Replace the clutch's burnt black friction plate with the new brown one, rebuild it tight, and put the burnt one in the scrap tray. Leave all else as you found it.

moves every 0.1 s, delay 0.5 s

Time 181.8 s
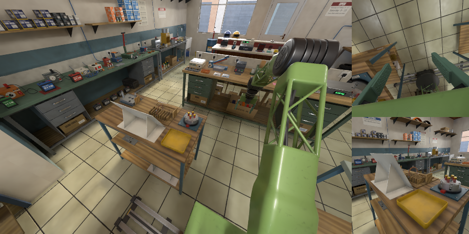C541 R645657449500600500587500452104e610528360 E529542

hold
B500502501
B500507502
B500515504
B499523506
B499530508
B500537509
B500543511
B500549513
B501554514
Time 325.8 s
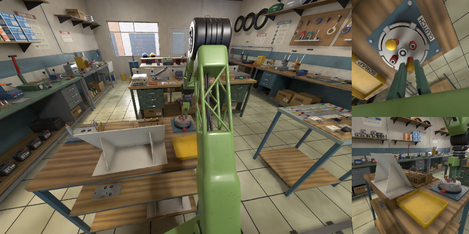C531 R523630462500600500506500600019e529495372 E478532

R500500499500459501500
R499499499500459500500
R500499500500460500500
R500498500500471500500
R500498500500487500500
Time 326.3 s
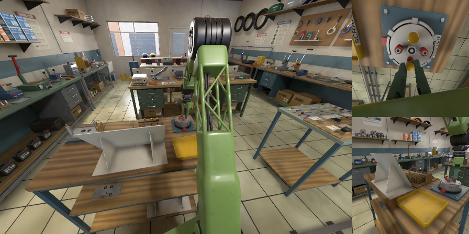C532 R523630462500600500436500577019e529495372 E478532

hold
hold
hold
R500498500
R499491500500502500500
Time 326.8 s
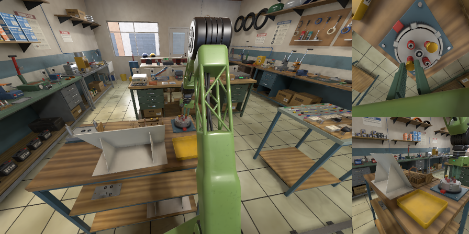C531 R523629462500600500404500530019e529494372 E478532

R495484500500507500500
R485481501500516500500
R474484503500526500500
R466488504500532500500
R461491505500534500500
R460494505500535500500
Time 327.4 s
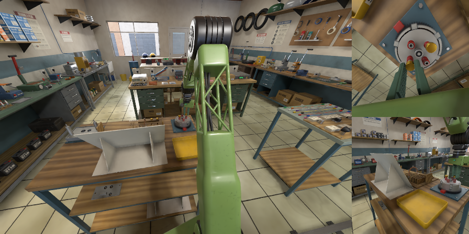C532 R523627462500600501405500532019e529493370 E478532

R459496505500535501500
R459498504500535501500
R459498505500535500500
R460499504500535500500
R460499504500535501500
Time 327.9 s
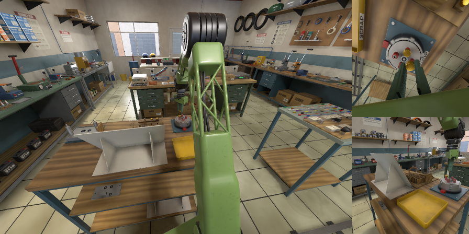C531 R506619464501600501435500576019e520493369 E478532

R459500505500535501500
R459501505500535500500
R459502504500535500500
R460503505500535500500
R460505505500535500500
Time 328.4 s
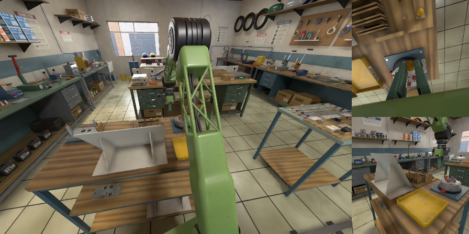C531 R484618466501600500495500600019e509496371 E478532

R459508504500536500500
R459509504501537501500
R460514505500536501500
R462517504500536500500
R467522504500534500500
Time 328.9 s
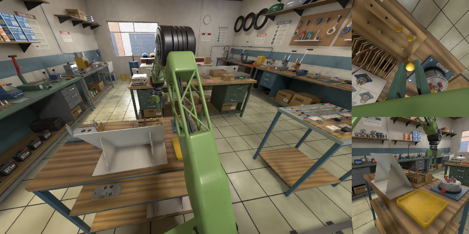C531 R462619469501600500557500582019e497502374 E478532

R473524503500532500500
R481527502501530501500
R487530502501528501500
R493526501500522500500
R497519500500514500500
